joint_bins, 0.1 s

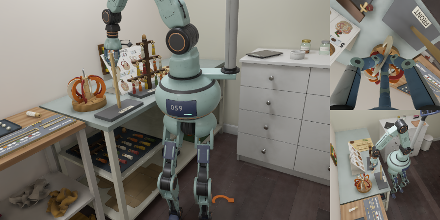R joints 103 16 126 13 31 -102, -106 -412 995, -4 -15 -99, 98 -18 -1, 1, tips 0 -11 146, 5 3 146, -7 3 146. Torso joints 288. Base. Camera 1084 255 1283, -87 -29 -40, -28 96 -7

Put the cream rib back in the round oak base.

121 132 117 128 134 135 13 128 128 128 128 128 128 128 128 128 128 128 128 128
